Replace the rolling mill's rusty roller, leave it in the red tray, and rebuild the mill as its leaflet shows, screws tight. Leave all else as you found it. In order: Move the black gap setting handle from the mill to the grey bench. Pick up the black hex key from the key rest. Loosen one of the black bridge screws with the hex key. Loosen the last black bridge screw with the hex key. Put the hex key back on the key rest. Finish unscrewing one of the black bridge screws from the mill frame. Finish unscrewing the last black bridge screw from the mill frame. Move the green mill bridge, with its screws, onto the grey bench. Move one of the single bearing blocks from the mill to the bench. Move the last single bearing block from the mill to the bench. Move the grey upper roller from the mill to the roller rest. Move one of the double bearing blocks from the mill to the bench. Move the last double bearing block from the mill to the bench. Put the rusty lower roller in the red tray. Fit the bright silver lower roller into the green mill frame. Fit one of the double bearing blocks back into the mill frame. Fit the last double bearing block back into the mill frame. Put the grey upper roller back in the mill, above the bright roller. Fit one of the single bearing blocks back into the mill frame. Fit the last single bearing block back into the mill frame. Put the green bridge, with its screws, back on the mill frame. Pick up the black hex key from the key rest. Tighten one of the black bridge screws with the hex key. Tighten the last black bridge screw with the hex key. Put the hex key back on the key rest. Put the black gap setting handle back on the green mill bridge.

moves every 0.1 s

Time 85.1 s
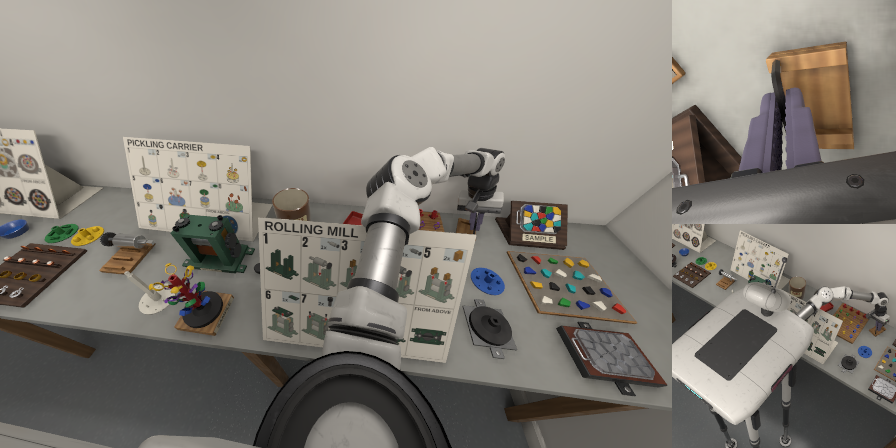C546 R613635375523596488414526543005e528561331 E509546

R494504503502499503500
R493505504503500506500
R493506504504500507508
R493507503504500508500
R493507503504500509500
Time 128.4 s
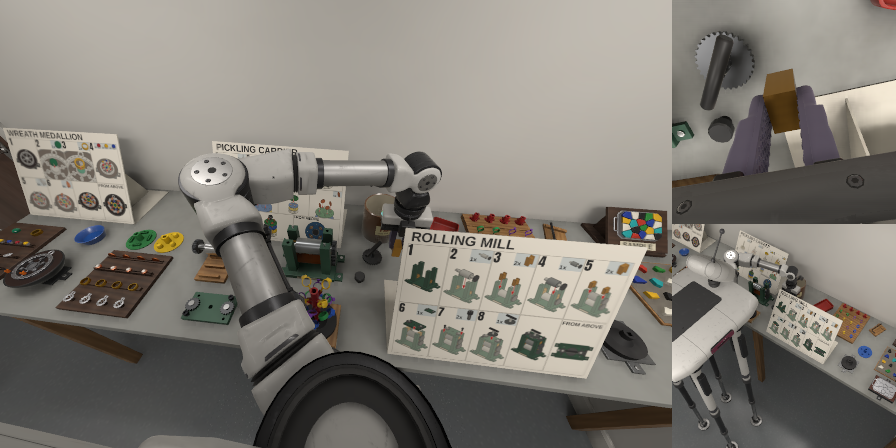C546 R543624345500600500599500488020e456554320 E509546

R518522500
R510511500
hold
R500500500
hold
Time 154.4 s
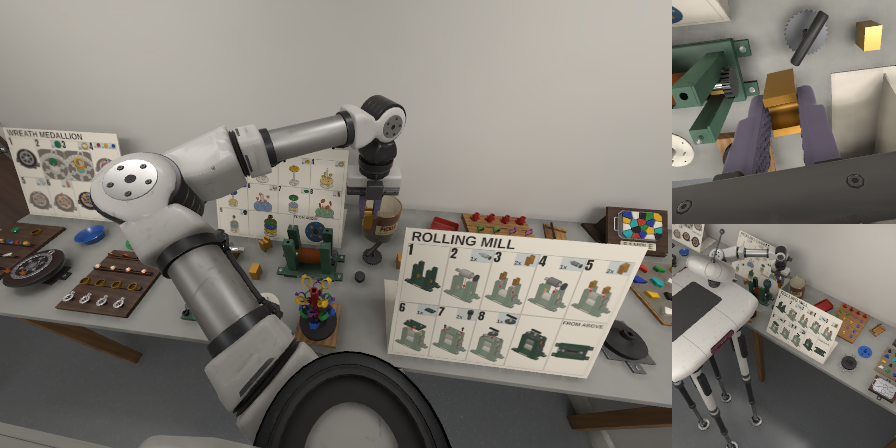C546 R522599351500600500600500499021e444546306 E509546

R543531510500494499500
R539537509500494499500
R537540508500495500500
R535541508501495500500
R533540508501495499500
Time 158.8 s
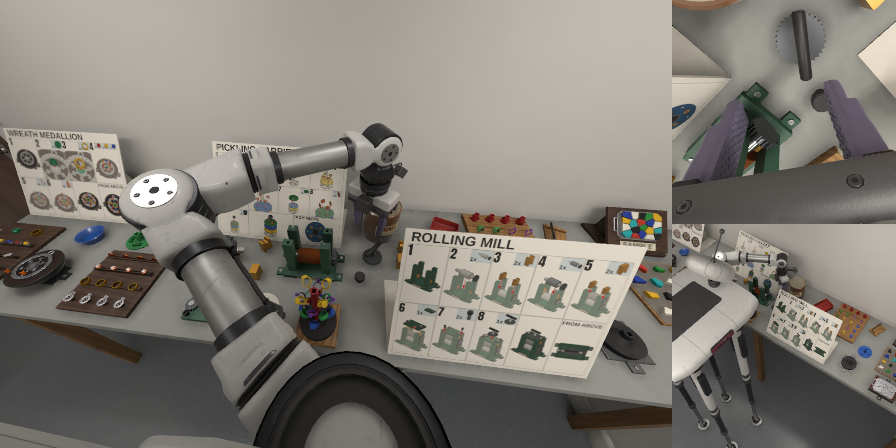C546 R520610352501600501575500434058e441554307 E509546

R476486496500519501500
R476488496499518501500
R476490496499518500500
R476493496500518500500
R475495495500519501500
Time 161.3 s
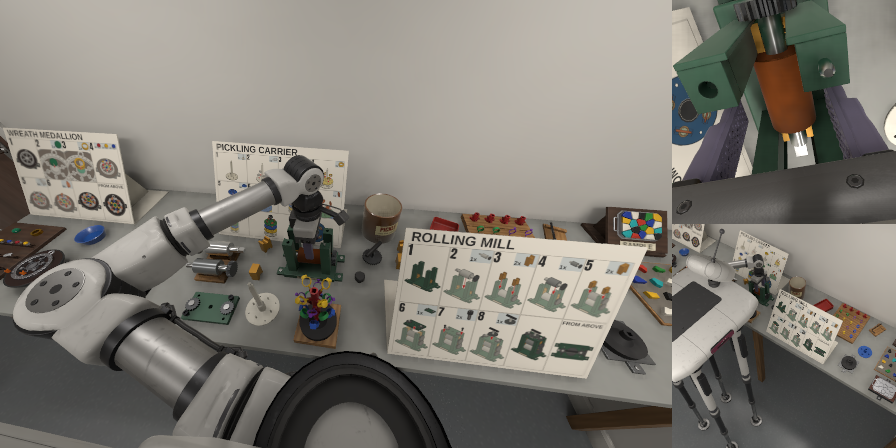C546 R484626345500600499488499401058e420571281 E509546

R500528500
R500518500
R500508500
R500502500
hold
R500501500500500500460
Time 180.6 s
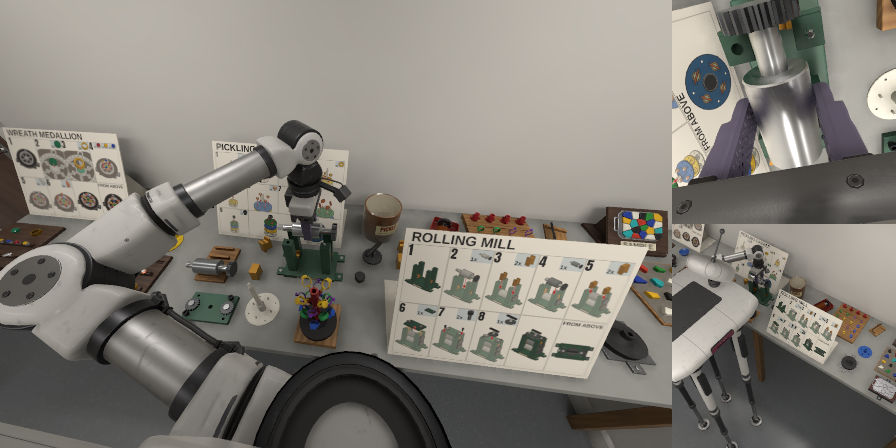C546 R484607345500600500488500401042e421561281 E509546

hold
hold
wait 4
R500500499
R500504499501499501500
R500507499
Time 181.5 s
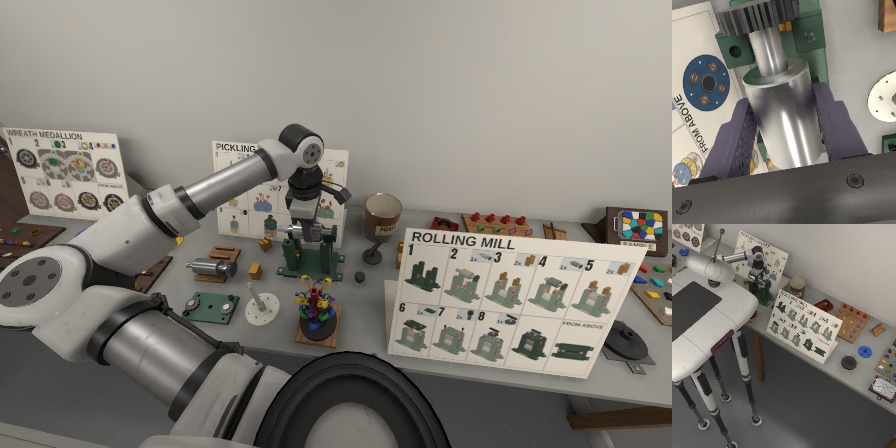C546 R484608345499600500489500401042e421562281 E509546

R500508499
R500504499
hold
hold
R500509500
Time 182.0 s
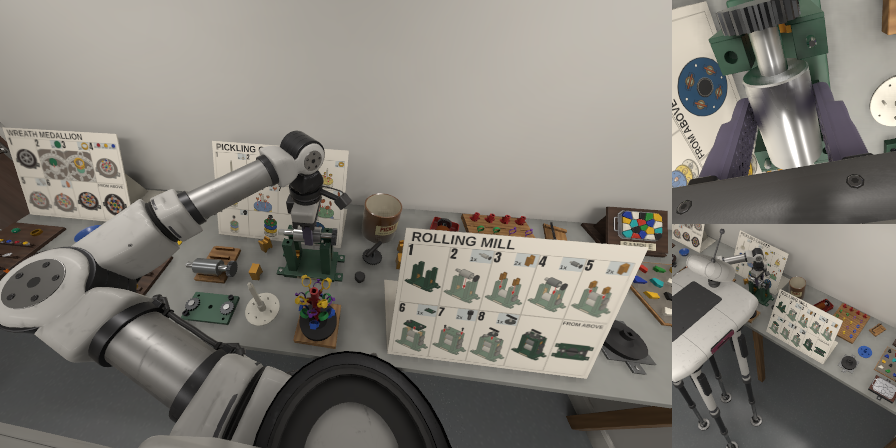C546 R484611345499600500489500401042e421563281 E509546

R500522500
R500532500
R499533500
R500528499
R500520499
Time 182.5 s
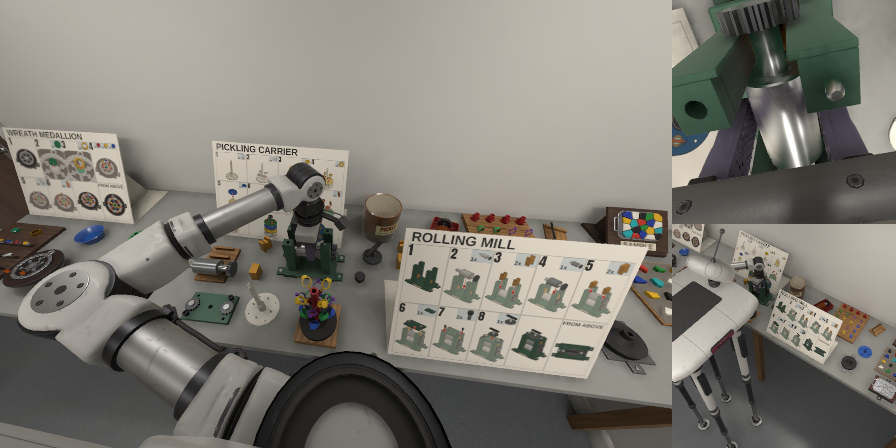C546 R484629345499600500489500401042e420571281 E509546

R500516500
R500514500
R500507500
hold
R500498500
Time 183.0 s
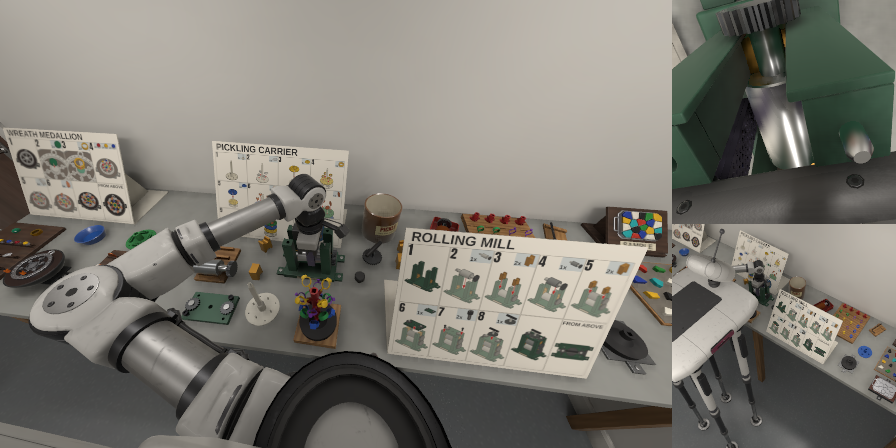C546 R484634345499600500489500401042e420574281 E509546

hold
R500500500500500500513
hold
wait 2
R500498500
R500487500
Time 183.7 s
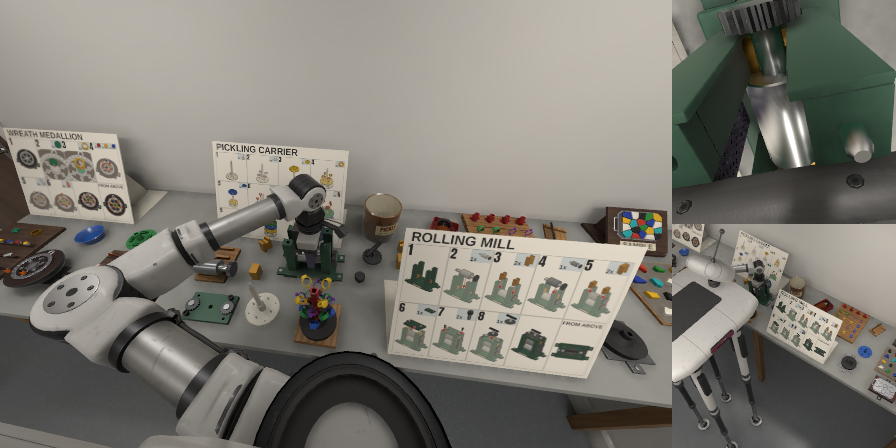C546 R484634345499600500489500401055e420574281 E509546

R500473500
R500463499
R500458499
R501456499
R504458500500499500500
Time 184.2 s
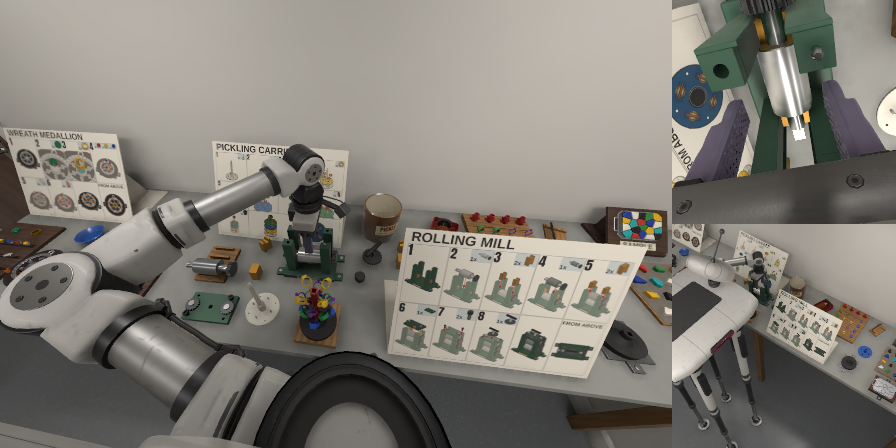C546 R484615345499600501489500401055e421564281 E509546

R511468502500493500500
R517479503500487500500
R522487504500483500500
R524490504500482500478
R526492505500482499500
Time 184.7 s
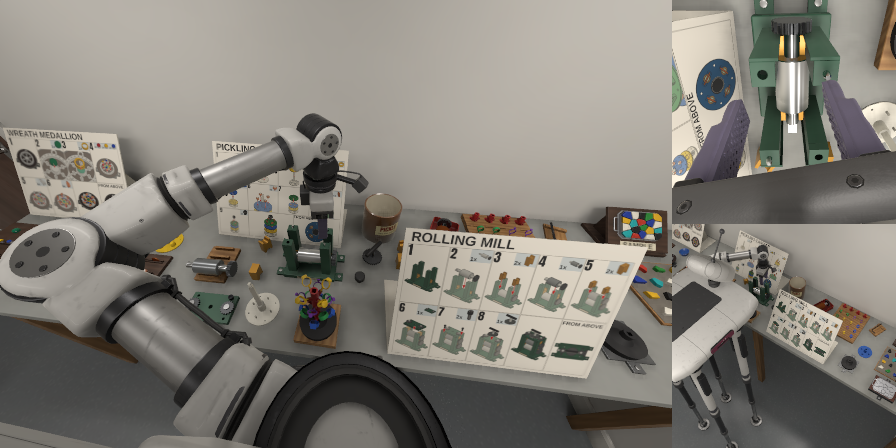C546 R493604346499600500512501401055e426555287 E509546

R527495505500482499500
R528498505500481500500
R528501505500481500500
R526503505500482499500
R522505504500482499500
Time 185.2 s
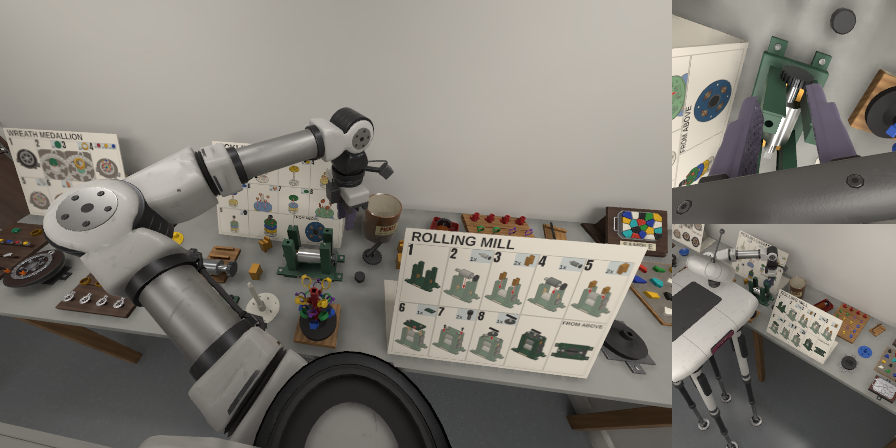C546 R507603349499600500544500410033e434549297 E509546

R521507504500482499500
R522509504500482500500e513499515
R523510504500481500500
R523511504501481500500
R523512504501482500500
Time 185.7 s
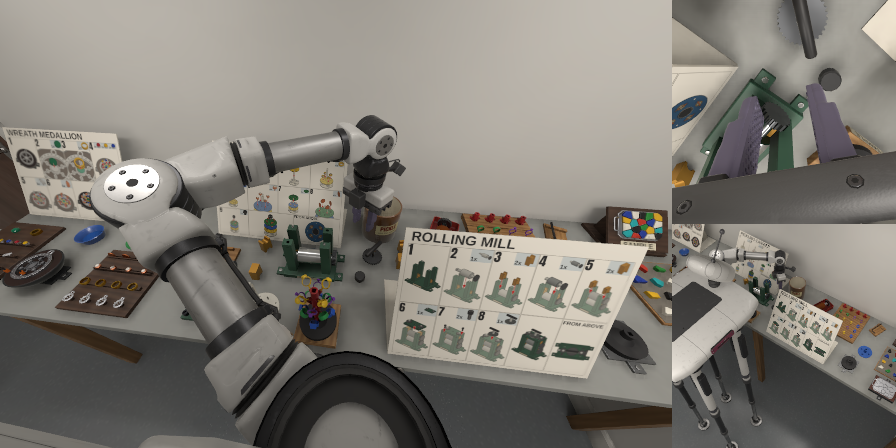C546 R519607351499600500572500431033e442547305 E509546

R523513504500482499500
R523513505500482499500e514510518
R523513505500481500500e514517520
R524514504500481500500e516514519
R524514504501482500500e517505515
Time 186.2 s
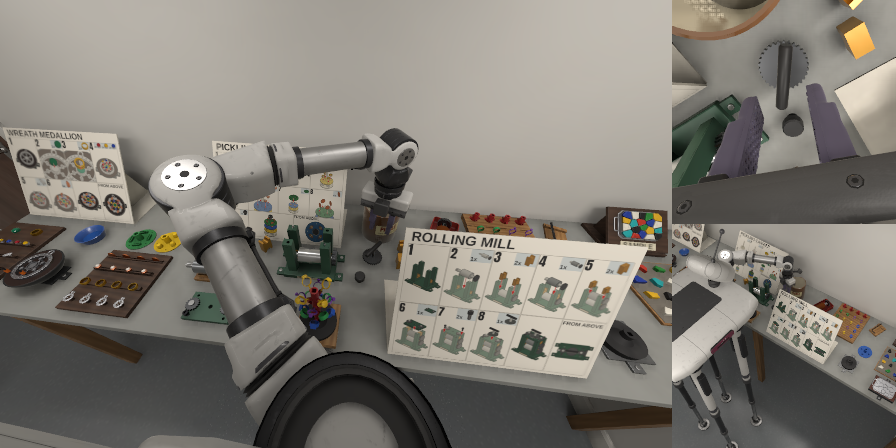C546 R531615354499600499591500459033e450552314 E509546

R524513504501482499500
R524513505500482499500
R524513505500481500500
R524513504500481500500
R523513504501482500500
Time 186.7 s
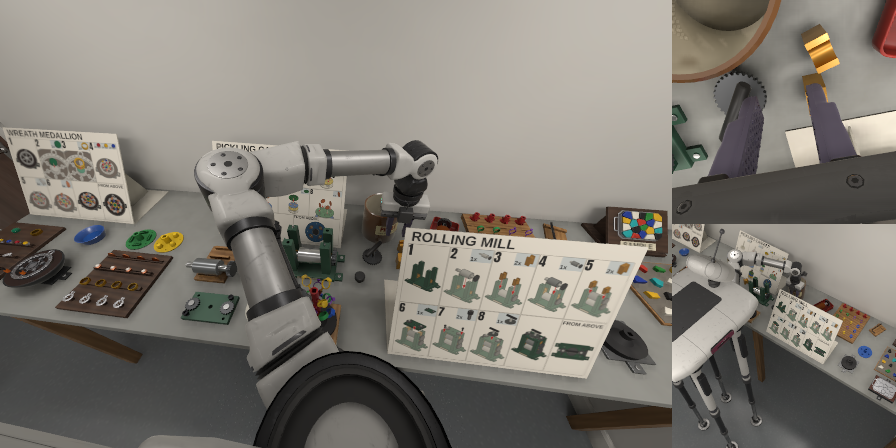C546 R544622356500600500600500492033e461552322 E509546

R522512504501483499500
R519510503500486499500
R513508502500489500500
R507504502500494500500
hold
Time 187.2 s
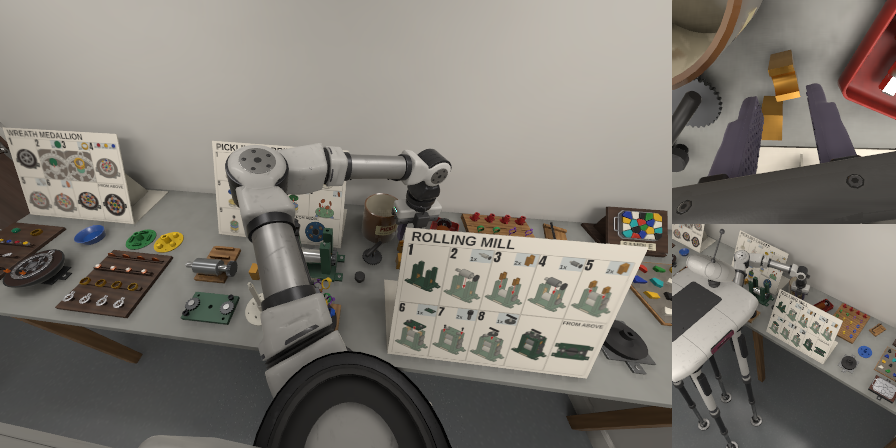C546 R552627358500600500599500515033e468554326 E509546

R500500500
hold
R500502500
R500512500
R500523500
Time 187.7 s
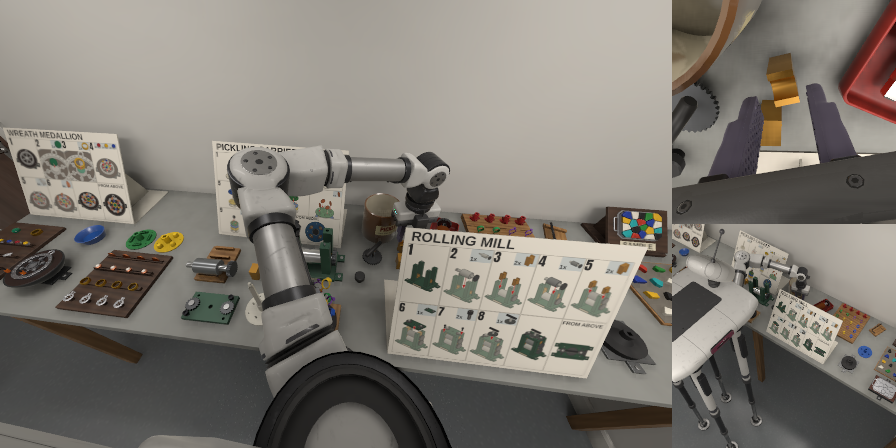C546 R552630358500600500599500515033e468555326 E509546

R500528500
R500525500
R500515500
hold
R500500500
R500500500500500500466
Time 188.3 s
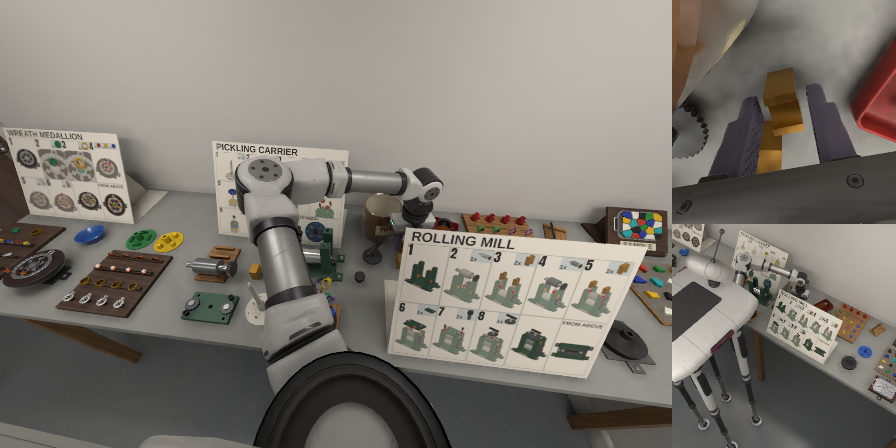C546 R552638358500600500599500515033e469559327 E509546

hold
hold
hold
hold
hold
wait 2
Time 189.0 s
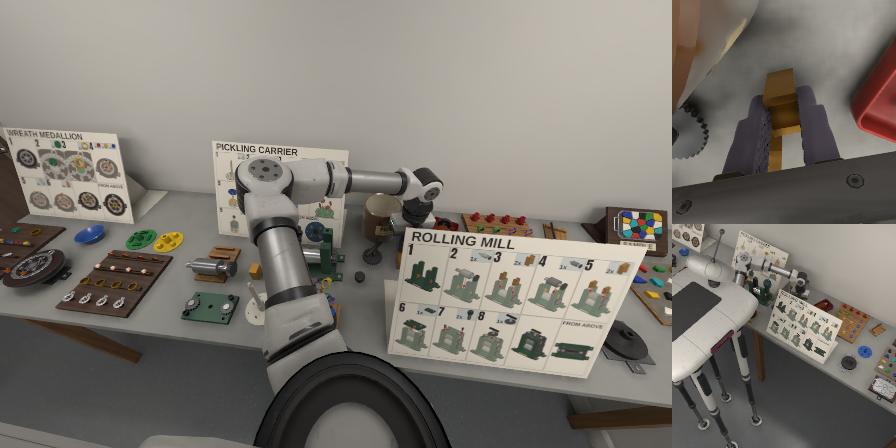C546 R552638358500600500599500515021e469559327 E509546

R499486500
R497473499
R486464496500502500500
R474462493499504500500
R465462492498505500500
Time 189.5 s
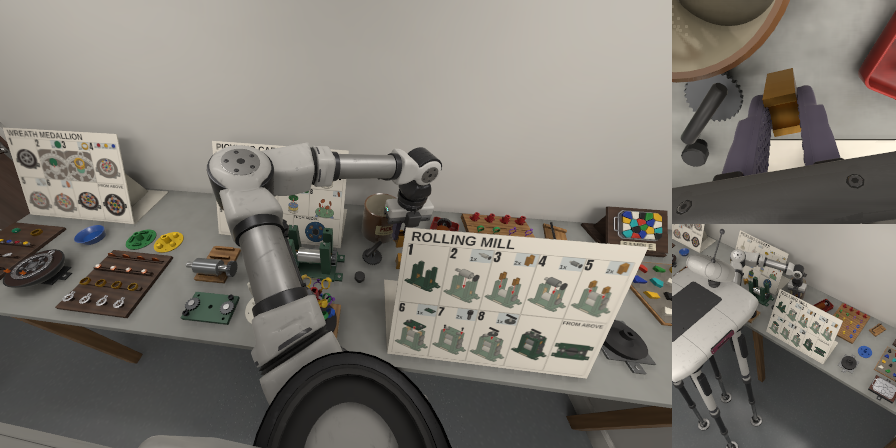C546 R544623356500600500599500511021e463552323 E509546

R462463491497505500500
R461465491497505500500
R460465491497506500500e469500478
R459465491497506500500e470509480
R458467491497506500500e472506478
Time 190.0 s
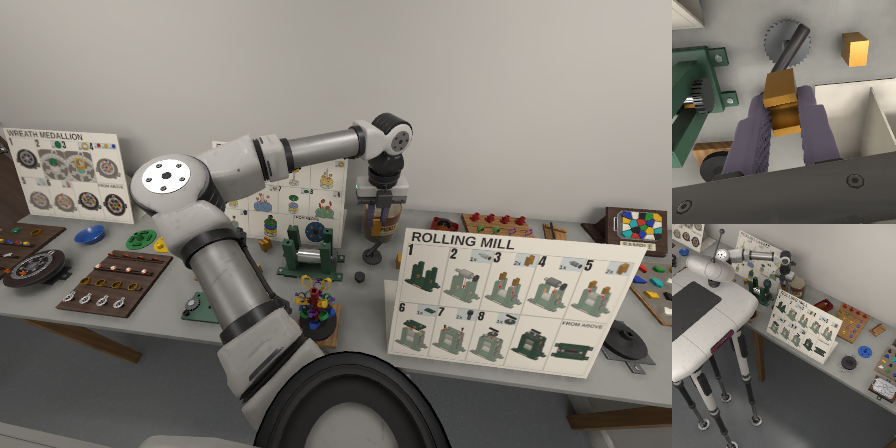C546 R524605351501600495600500501021e446549310 E509546

R455473490497506501500
R453480488497506501500
R451490488497506500500e474495466
R451500489496506500500
R459506491497505501500
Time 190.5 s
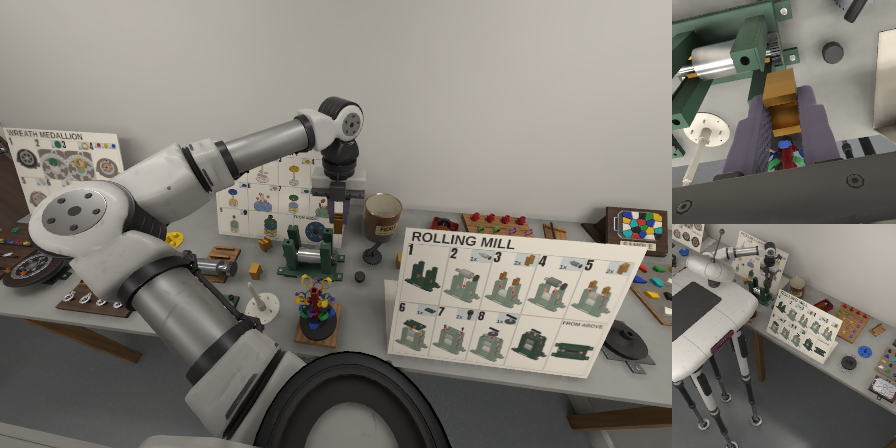C546 R499599345499599489600500490021e432549294 E509546

R471508494498503501500
R484505497
R494502499500501500500
hold
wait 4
R501500500
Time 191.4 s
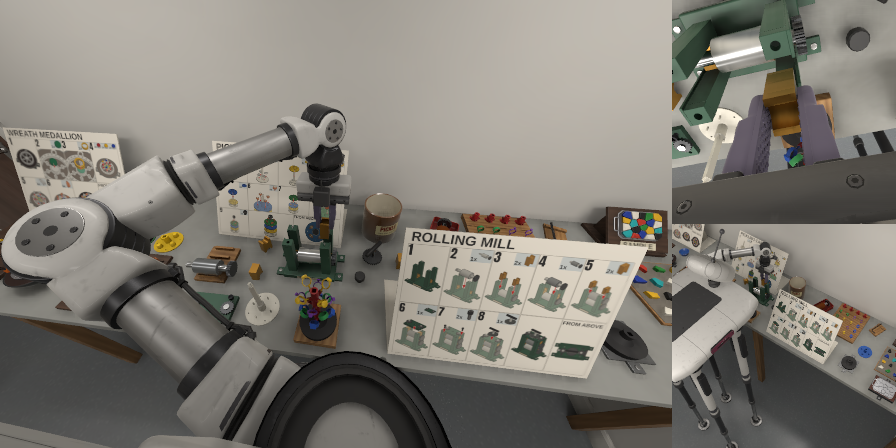C546 R493601344499599489599500488021e428551289 E509546

hold
hold
hold
R499502501
R499506502499499500500
R499508502
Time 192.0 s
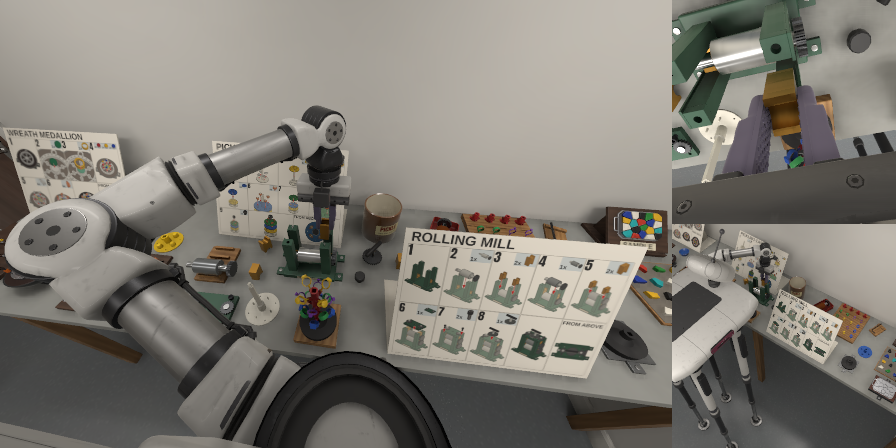C546 R493602344499599488599500488021e428552290 E509546

R500508501
R500505500
R500503500
R500501501
R500501502
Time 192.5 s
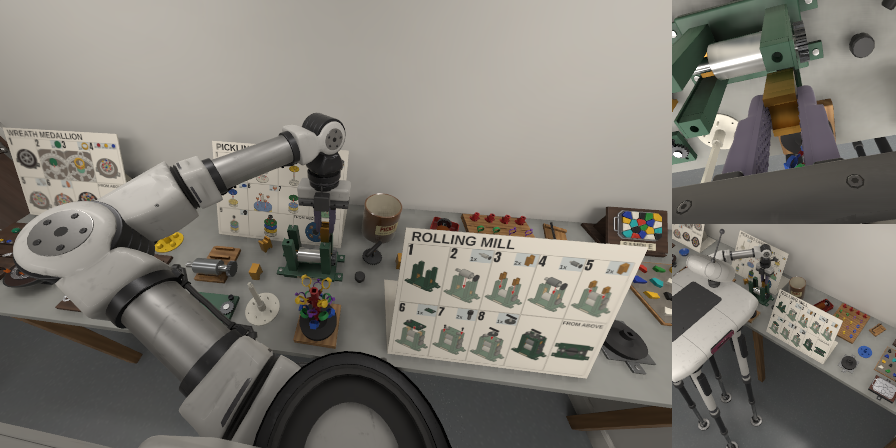C546 R493605345499599488599500489021e428553290 E509546

R500500502501500500500
R500500502502500500500
R500501501505500500500
R500503500507500499500
R500504500508500499500
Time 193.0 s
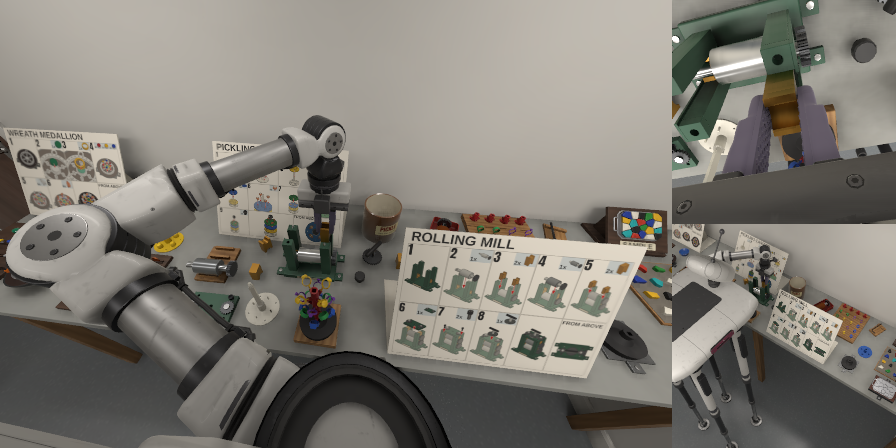C546 R493606345499600493599500488021e427553288 E509546

R500503500508500499500
hold
hold
R500500501
hold
R501501501
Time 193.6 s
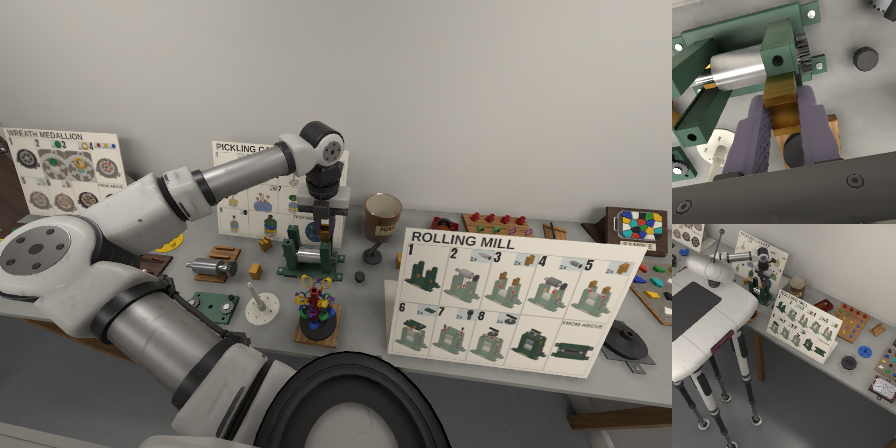C546 R493607344500600499599500488021e425554285 E509546

R501509500
R502518500
R501526501
R501529500
R501529500
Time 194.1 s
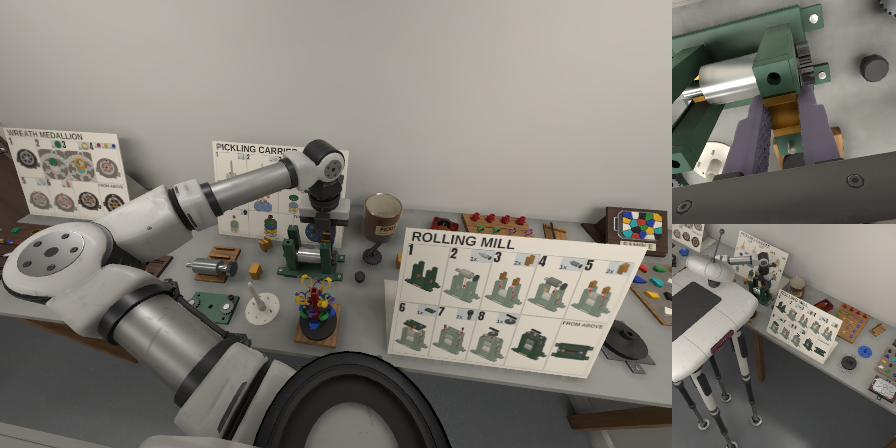C546 R493615344500600499599500488021e424558286 E509546

R501526501
R501520501
R500514501
R500507500
hold
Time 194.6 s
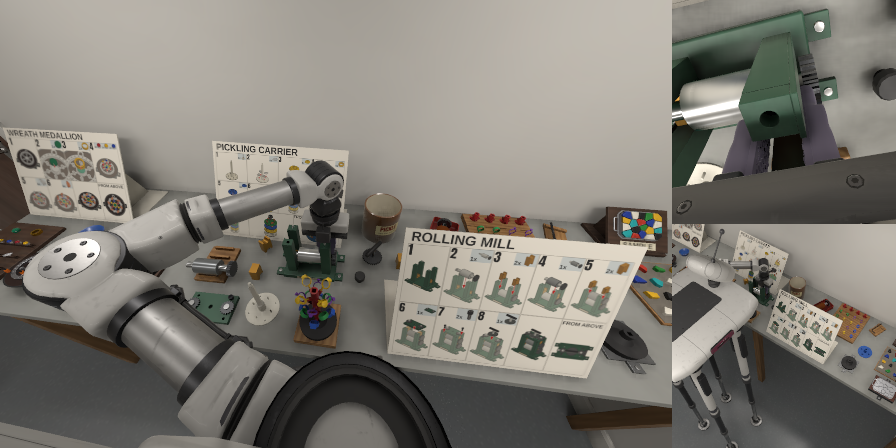C546 R493626344500600500599500488021e424563287 E509546

hold
R500502501500500500511
hold
hold
hold
hold
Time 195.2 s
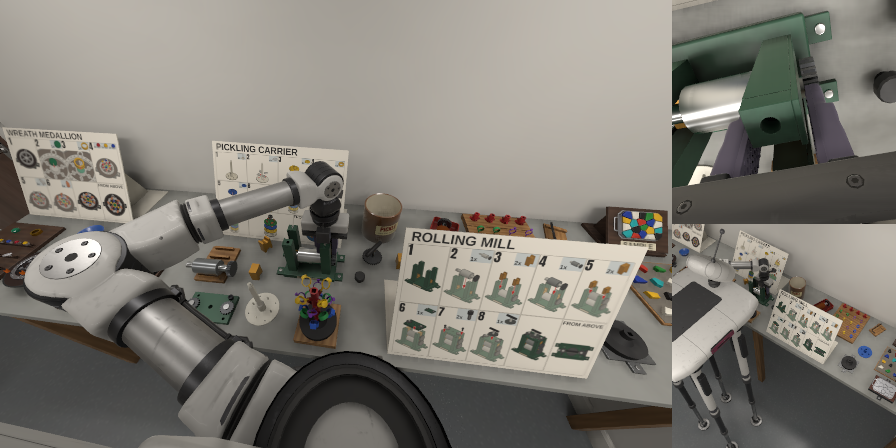C546 R493627344500600500599500488032e424563287 E509546

R500499499
R500492499
R500478500
R499466500
R497458501
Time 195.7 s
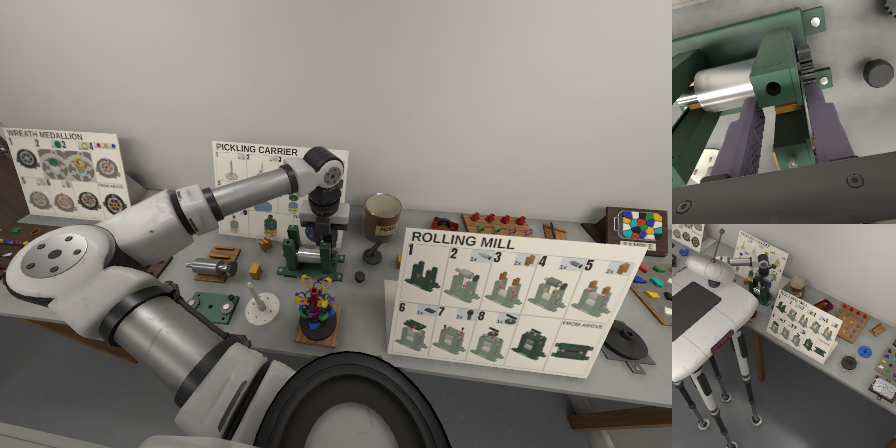C546 R493618344500600500599500488032e424559286 E509546

R486459505500502500500
R470466510500507500500
R457475514500511500500
R451483517500513500500e492507486
R449493518499513500503
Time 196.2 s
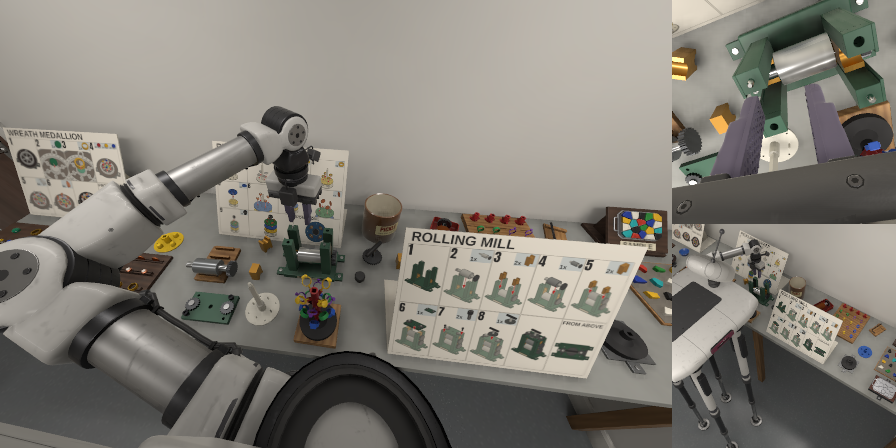C546 R474602351500600500596500472032e422556279 E509546

R448503518499512500500
R451516516500512501500
R456528515501513501500
R463538513500514501500
R468544511500513500500
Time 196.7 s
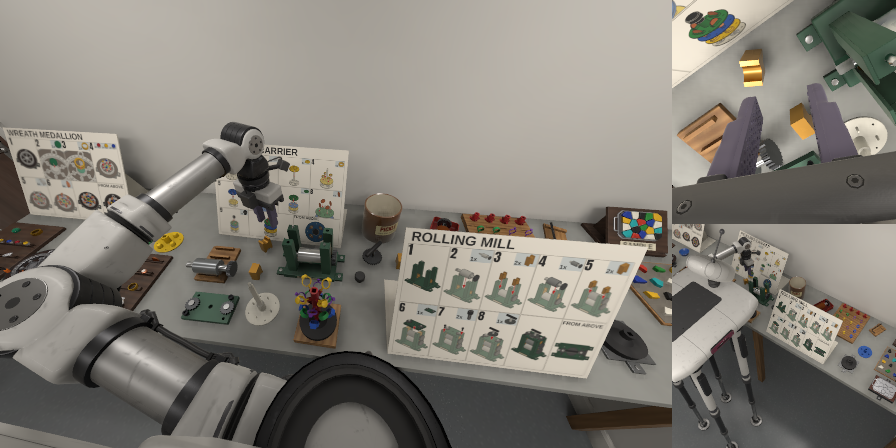C546 R451614359500600499587499450035e418565275 E509546

R474542509500511500500
R480534507501509500500
R488522504501506501500
R495510502
hold
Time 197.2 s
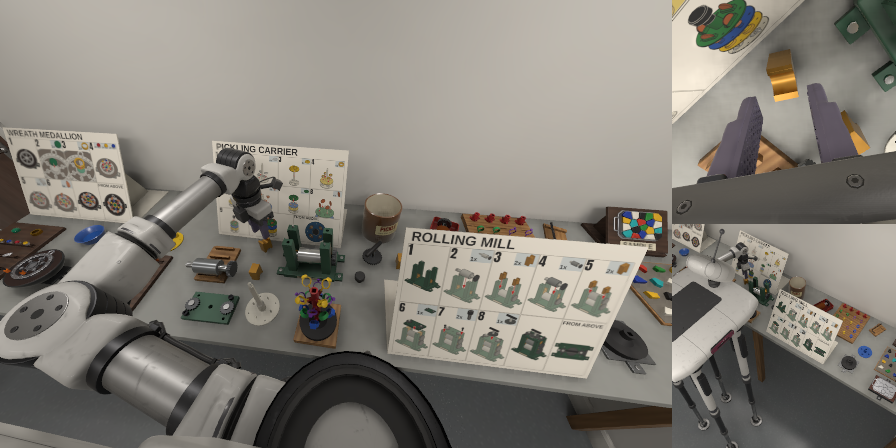C546 R444627361500600500581500441035e417573275 E509546

hold
R500500500
R500506501
R501517501
R501525502
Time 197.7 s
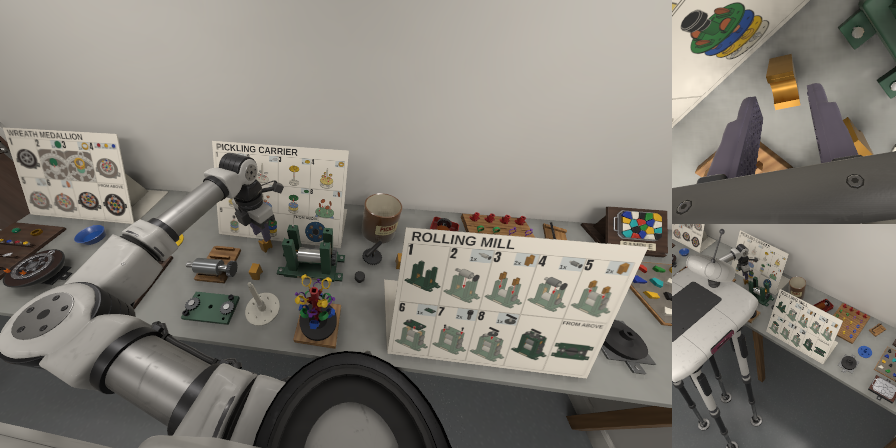C546 R444632361500600500581500441035e417574275 E509546

R501527501
R500520500
R500510500
R500502500
hold
R500500500500500500465
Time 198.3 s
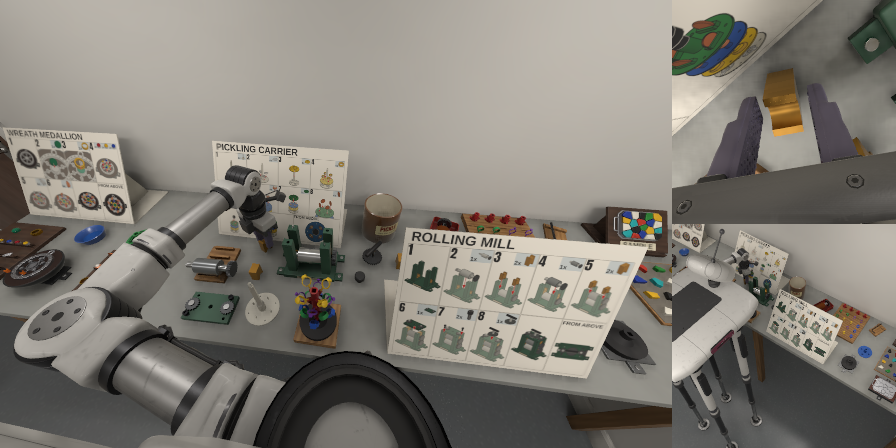C546 R444638362500600500581500441035e417578275 E509546

hold
hold
hold
hold
hold
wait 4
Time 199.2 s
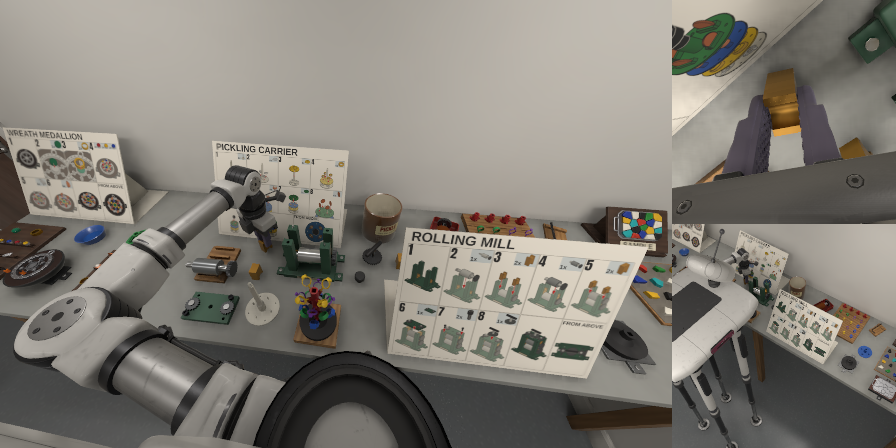C546 R444638362500600500581500441021e417578275 E509546

R501487499
R502473498500499500500
R508461495499495500500
R515457492498490501500
R521455489497487501500e504476505
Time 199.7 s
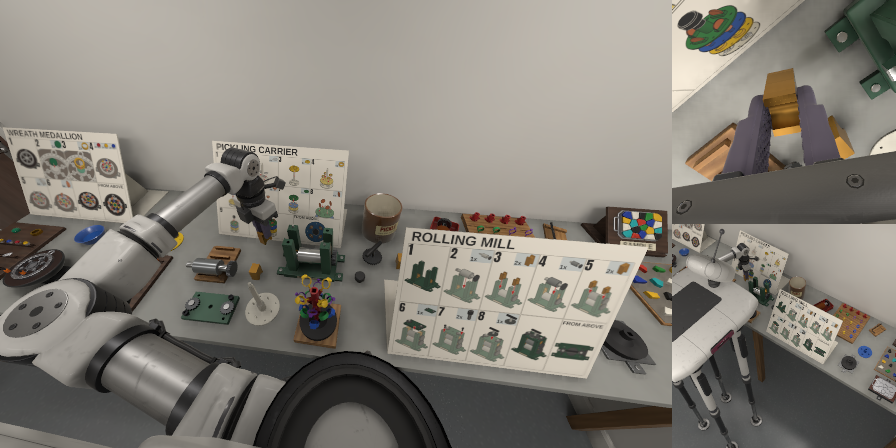C546 R447624360499600499585500447021e418570275 E509546

R524455487496485501500e505477506
R525457486496484501500e507465503
R526460485496483502500e510456502
R528466484496483502500e510463501
R530475484496485501500e509475503
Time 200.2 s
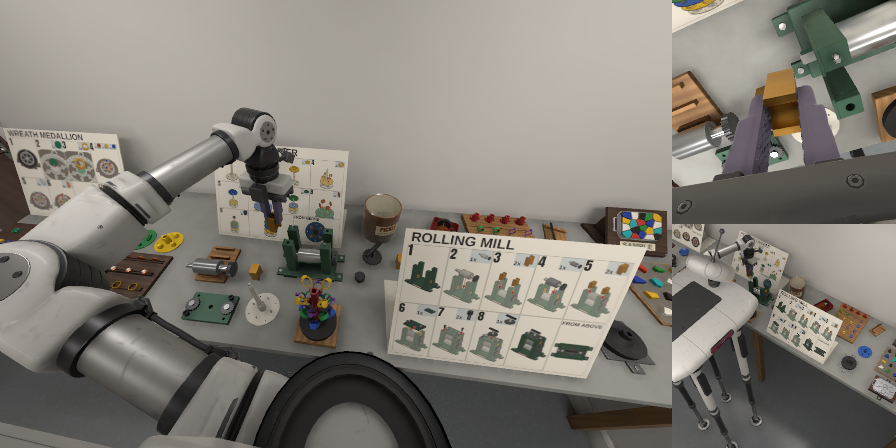C546 R461603352498600492597500474021e421553277 E509546

R528488485497487500500
R524497488498490500500
R514501493498495500500
hold
hold
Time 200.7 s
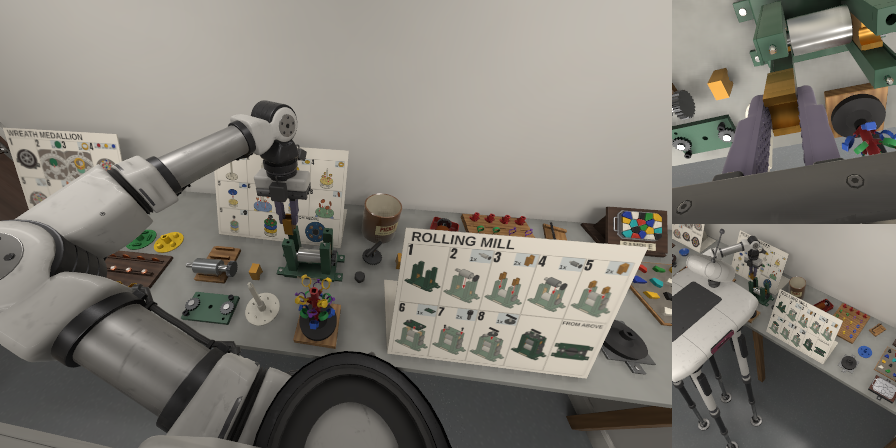C546 R470600347498599488599500488021e423549278 E509546

hold
R499503500501500500500
R499507500
R499509500
R500508500
